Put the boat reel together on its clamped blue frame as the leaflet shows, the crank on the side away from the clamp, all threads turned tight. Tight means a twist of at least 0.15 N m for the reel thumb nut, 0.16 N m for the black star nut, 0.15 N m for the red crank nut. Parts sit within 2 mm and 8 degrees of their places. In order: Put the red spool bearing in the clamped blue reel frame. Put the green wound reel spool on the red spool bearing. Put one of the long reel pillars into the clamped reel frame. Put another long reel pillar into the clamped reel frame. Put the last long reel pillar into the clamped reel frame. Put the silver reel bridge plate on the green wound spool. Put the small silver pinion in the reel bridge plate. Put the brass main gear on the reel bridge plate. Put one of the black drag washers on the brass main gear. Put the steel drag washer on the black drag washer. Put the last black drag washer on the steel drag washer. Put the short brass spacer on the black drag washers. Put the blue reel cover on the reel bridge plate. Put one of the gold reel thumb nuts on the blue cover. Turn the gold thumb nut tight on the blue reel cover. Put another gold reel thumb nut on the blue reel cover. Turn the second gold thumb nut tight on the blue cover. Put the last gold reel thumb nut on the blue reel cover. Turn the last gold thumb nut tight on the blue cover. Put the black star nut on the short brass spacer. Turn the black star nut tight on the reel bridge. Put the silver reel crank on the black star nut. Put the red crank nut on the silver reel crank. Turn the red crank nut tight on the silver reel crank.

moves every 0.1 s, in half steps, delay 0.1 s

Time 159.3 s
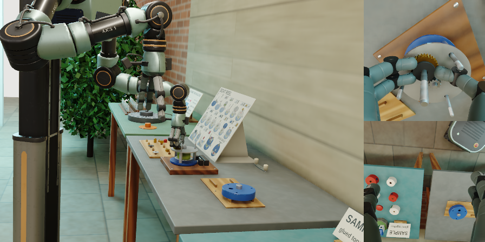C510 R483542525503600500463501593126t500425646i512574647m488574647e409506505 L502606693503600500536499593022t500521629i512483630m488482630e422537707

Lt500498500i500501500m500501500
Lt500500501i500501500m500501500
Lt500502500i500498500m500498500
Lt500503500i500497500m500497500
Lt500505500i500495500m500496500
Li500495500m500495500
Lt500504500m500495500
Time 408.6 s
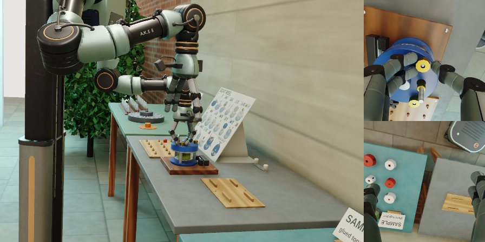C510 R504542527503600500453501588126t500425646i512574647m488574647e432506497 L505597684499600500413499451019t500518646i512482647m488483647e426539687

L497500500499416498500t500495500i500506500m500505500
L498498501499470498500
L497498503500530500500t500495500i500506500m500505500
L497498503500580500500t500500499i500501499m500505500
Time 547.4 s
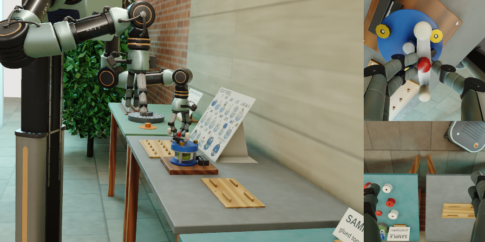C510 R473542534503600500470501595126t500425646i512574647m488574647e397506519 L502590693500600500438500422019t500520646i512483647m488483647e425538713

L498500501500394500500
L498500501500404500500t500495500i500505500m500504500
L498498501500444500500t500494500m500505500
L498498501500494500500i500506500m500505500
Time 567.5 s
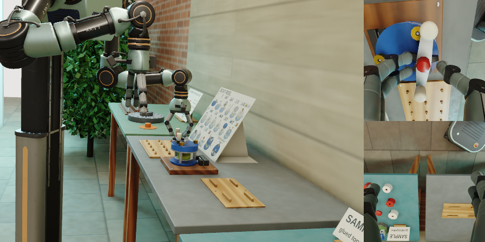C510 R473542534503600500470501595126t500425646i512574647m488574647e397506519 L501591693500600500401500485036t500527646i512474647m488474647e424538714

L498498501500480500500t500504500i500496500m500496500
L498498501500480500500i500496500m500497500
L498498501500480500500t500505500i500496500m500495500
L498498501500480500500
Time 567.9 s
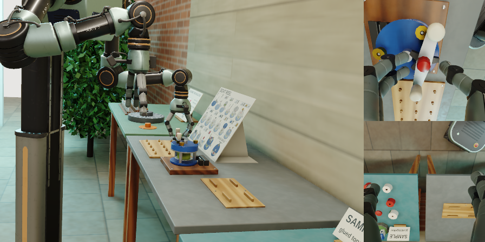C510 R473542534503600500470501595126t500425646i512574647m488574647e397506519 L501591693500600500404500471044t500531646i512470647m488470647e425538714

L498498501500480500500t500505500i500495500m500495500
L498498501500480500500
L498498501500480500500t500505500i500494500m500495500
L498498501500480500500i500496500
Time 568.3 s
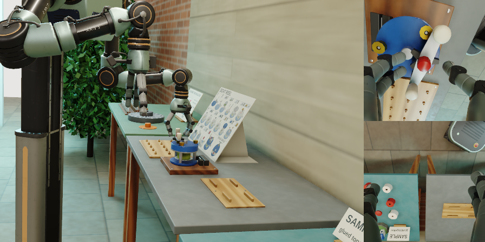C510 R473542534503600500470501595126t500425646i512574647m488574647e397506519 L501591693500600500410500457053t500536646i512465647m488465647e425538714

L498498501500480500500t500505500i500495500m500494500
L500498503499480498500m500496500
L500498503499480498500t500505500i500495500m500495500
L498498501500480500500
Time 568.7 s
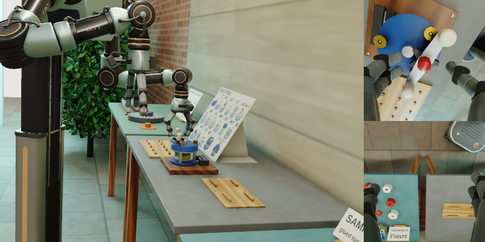C510 R473542534503600500470501595126t500425646i512574647m488574647e397506519 L502590693500600500417500444063t500541646i512460647m488460647e425538714

L498498501500480500500t500505500i500494500m500495500
L498498501500482500500i500496500
L498498501500482500500t500506500i500494500m500494500
L498498501500480500500t500504500i500496500m500496500
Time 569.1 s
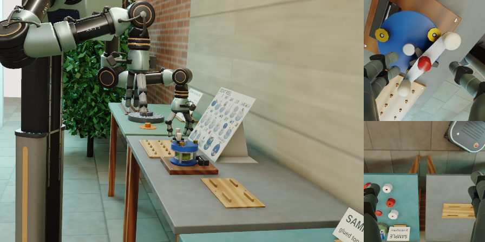C510 R473542534503600500470501595126t500425646i512574647m488574647e397506519 L502590693500600500425500433073t500546646i512455647m488456647e425538714

L498498501500480500500t500505500i500495500m500495500
L498498501500480500500
L500498503500474500500m500497500
L498498501500468500500
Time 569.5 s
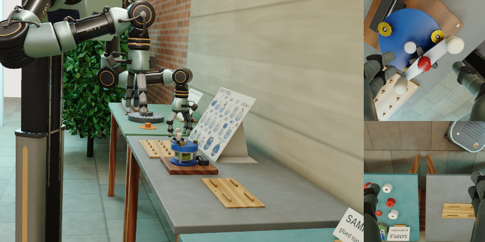C510 R473542534503600500470501595126t500425646i512574647m488574647e397506519 L502590693500600500436500423083t500551646i512450647m488451647e425538714

L498500501500466500500
L498500501500468500500
L498500501500470500500
L498498501499472498500
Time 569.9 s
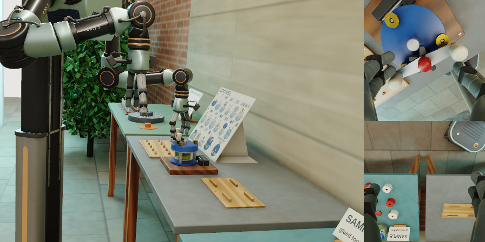C510 R473542534503600500470501595126t500425646i512574647m488574647e397506519 L502590693500600500456500410084t500551646i512450647m488450647e425538714

L498498501499474498500
L497498503500474500500
L497498503500474500500
L498498501500474500500
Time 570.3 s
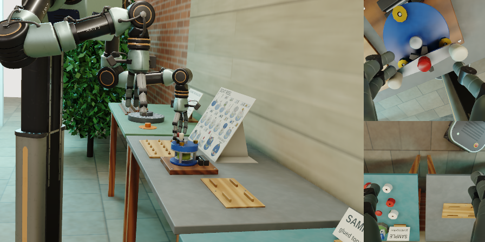C510 R473542534503600500470501595126t500425646i512574647m488574647e397506519 L502590693500600500474500403084t500551646i512450647m488450647e425538714

L500500503500472500500
L500500503500472500500
L498498501500474500500
L498498501500474500500
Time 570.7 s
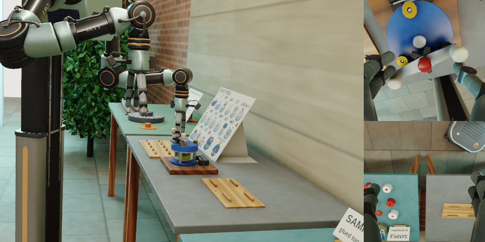C510 R473542534503600500470501595126t500425646i512574647m488574647e397506519 L502590693500600500493500400084t500551646i512450647m488450647e425538714

L498498501500474500500
L498500501500474500500
L498498501500474500500
L498498501500474500500
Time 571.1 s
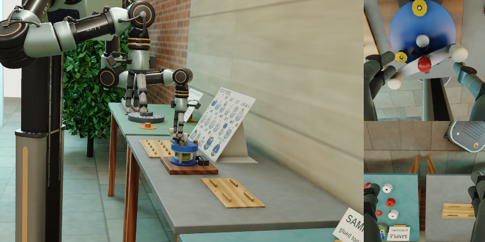C510 R473542534503600500470501595126t500425646i512574647m488574647e397506519 L502590693500600500512500401084t500551646i512450647m488450647e425538714

L498498501500474500500
L497500503500474500500
L497500503500474500500
L498500501499478498500
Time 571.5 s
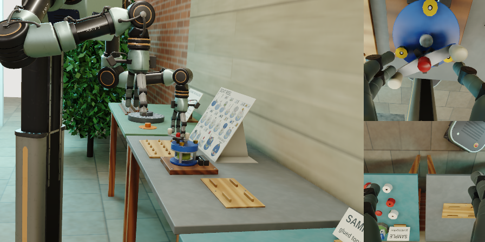C510 R473542534503600500470501595126t500425646i512574647m488574647e397506519 L502590693500600500531500405084t500551646i512450647m488450647e425538714

L498498501499486498500
hold
hold
hold
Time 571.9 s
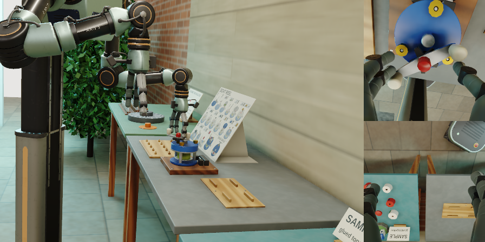C510 R473542534503600500470501595126t500425646i512574647m488574647e397506519 L502590693500600500539500408084t500551646i512450647m488450647e425538714

L498500501500504500500t500497500i500501500m500501500
L498500501500508500500t500493500i500504500m500504500
L498500501500510500500t500495500i500505500m500505500
L498500501500510500500i500505500m500505500
L498500501500510500500i500505500m500505500
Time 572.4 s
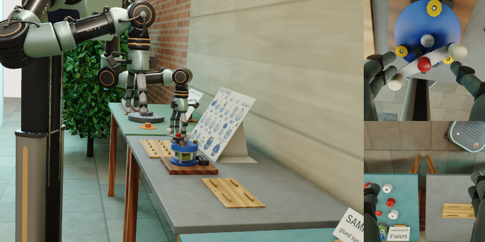C510 R473542534503600500470501595126t500425646i512574647m488574647e397506519 L502590693500600500535500406077t500546646i512453647m488452647e425538714

L498498501500510500500i500505500m500505500
L498498501500510500500t500499500i500505500m500505500
L498500501500510500500t500494500i500505500m500505500
L498500501500510500500t500497500i500505500m500505500
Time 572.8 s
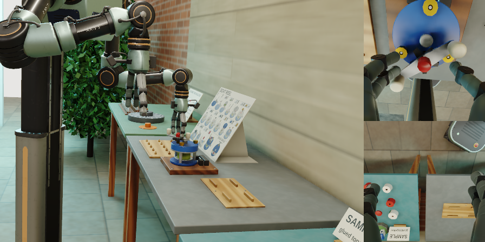C510 R473542534503600500470501595126t500425646i512574647m488574647e397506519 L502590693500600500528500404071t500546646i512458647m488458647e425538714

L498500501500510500500t500493500i500505500m500505500
L498498501500510500500i500505500m500505500
L498500501500510500500i500505500m500505500
L498500501500510500500t500495500i500505500m500505500
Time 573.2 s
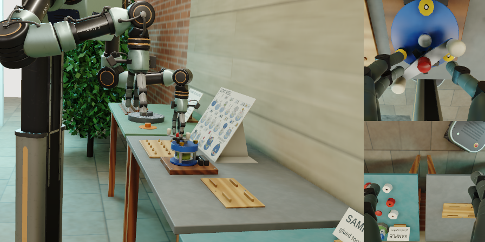C510 R473542534503600500470501595126t500425646i512574647m488574647e397506519 L502591693500600500521500402059t500540646i512463647m488463647e425538714

L497500500500510500500t500495500i500505500m500505500
L497500500499510498500t500495500i500505500m500505500
L498500501499510498500t500495500i500505500m500505500
L498500501500510500500t500494500i500505500m500505500
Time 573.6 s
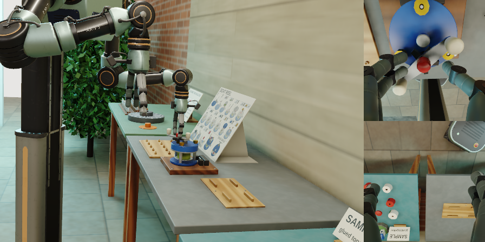C510 R473542534503600500470501595126t500425646i512574647m488574647e397506519 L502591693500600500514500401049t500534646i512469647m488469647e425538714

L498498501500510500500t500494500i500505500m500505500
L498498501500510500500t500494500i500505500m500505500
L498500501500510500500t500497499i500502500m500502500
L498500501500510500500t500494498i500505499m500504499
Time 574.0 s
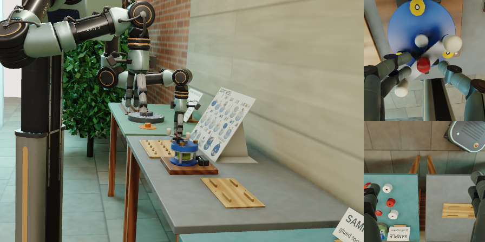C510 R473542534503600500470501595126t500425646i512574647m488574647e397506519 L502591693500600500507500400036t500528646i512474647m488474647e425538714

L498500501500510500500t500494500i500505500m500505500
L498500501500510500500t500496500i500505500
L498500501500508500500t500497500i500504500m500504500
L498500501500506500500i500501500m500501500
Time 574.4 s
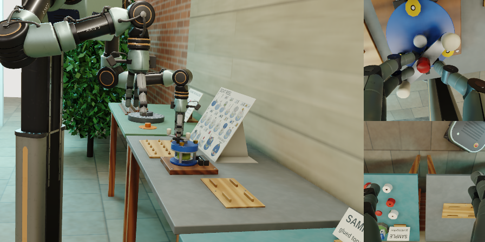C510 R473542534503600500470501595126t500425646i512574647m488574647e397506519 L502591693500600500499500400026t500522645i512479647m488479646e425538713

Lt500495499i500504499m500503499
Lt500492498i500506498m500506498
Lt500492498i500506498
L498498501499506498500t500492497i500506498m500507498
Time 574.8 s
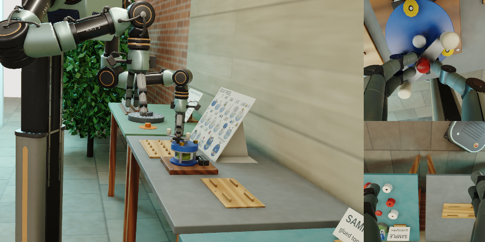C510 R473542534503600500470501595126t500425646i512574647m488574647e397506519 L502591693500600500497500400018t500518644i512483646m488482646e425538713

L497498503499538498500t500487494i500509497m500510497
L497498503500574500500t500482491i500513495m500514495
L497498503500592500500
L497498503500598500500t500481491i500513495m500513495
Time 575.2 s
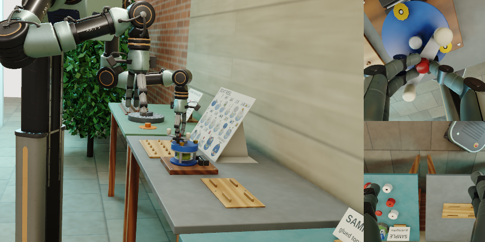C510 R473542534503600500470501595126t500425646i512574647m488574647e397506519 L502591693500600500472500404010t500515643i512488644m488486644e425538713

L498498504500600500500
L498496504500592500500
L498496504500560500500
L498498504500522500500
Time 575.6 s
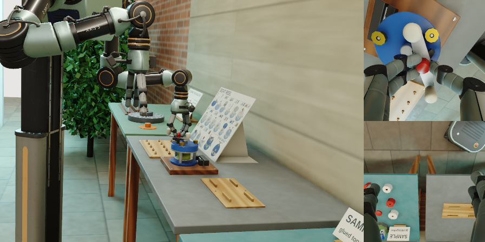C510 R473542534503600500470501595126t500425646i512574647m488574647e397506518 L501591693500600500417500444010t500514643i512488645m488486645e424538713

hold
hold
Lt500486494i500509497m500510497
Lt500495498i500503499m500503499
L500496503500494500500t500501500i500499500m500499500
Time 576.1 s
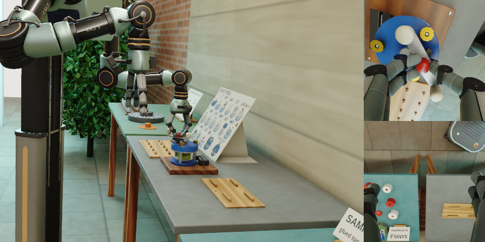C510 R473542534503600500470501595126t500425646i512574647m488574647e397506519 L501591693500600500412500453010t500514643i512488645m488486645e424538713

L500498503500462500500
L500498503500426500500m500501500
L500498503499406498500i500501500
L501498502499402498500t500498499
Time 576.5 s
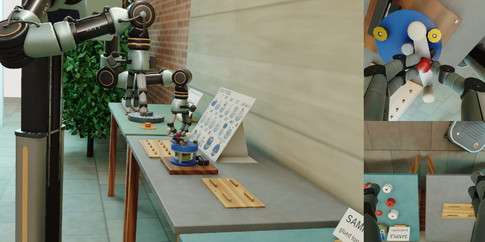C510 R473542534503600500470501595126t500425646i512574647m488574647e397506519 L501591693500600501433500426014t500517644i512486645m488485645e425538713

L500500500500402500500t500497499
L500500500500408500500t500503501i500497501m500501501
L498498501500442500500t500495499i500502499m500503499
Lt500489496i500508497m500510497
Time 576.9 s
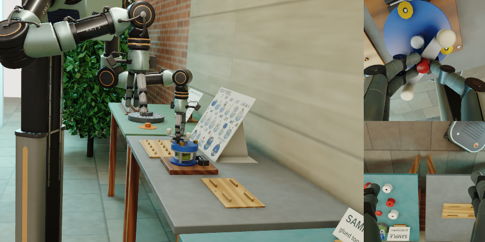C510 R473542534503600500470501595126t500425646i512574647m488574647e397506519 L502591693500600500493500400015t500518644i512486646m488485646e425538713

L498500501500496500500t500487495i500510497
L498500501500506500500t500492497i500505499m500506498
L498498501500538500500t500491496i500506498m500507497
L497498503500574500500t500488495i500507497m500509496
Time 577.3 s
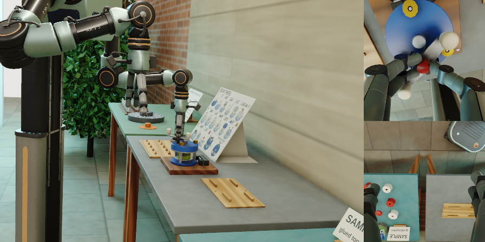C510 R473542534503600500470501595126t500425646i512574647m488574647e397506519 L502591693500600501493501400011t500515644i512488645m488487646e425538713

L497498503498596501500
L497498503498600501500t500487495i500509497m500510496
L497498503499596498500t500485494i500510497m500512496
L495498504499592498500i500510496
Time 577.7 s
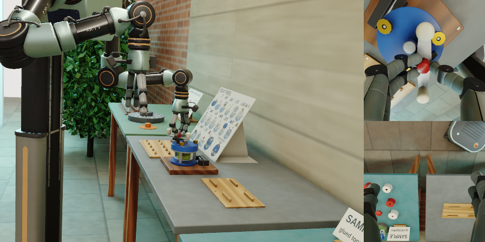C510 R473542534503600500470501595126t500425646i512574647m488574647e397506519 L501591693499600500433500425010t500515644i512489645m488487645e425538713

L498498504500560500500t500484493i500511496m500513495
Lt500483492i500512495m500514494
L498498504500504500500t500481491i500514494m500516494
hold
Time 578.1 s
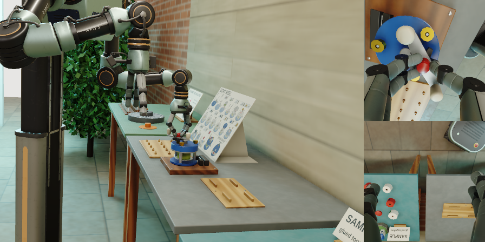C510 R473542534503600500470501595126t500425646i512574647m488574647e397506519 L501591693500600500412500453009t500515644i512489645m488487645e425538713

Lt500485494i500510496m500512496
Lt500495498i500503499m500504499
Lt500501500i500499500m500499500
Lt500502500i500498500m500498500
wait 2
L498500501500494500500
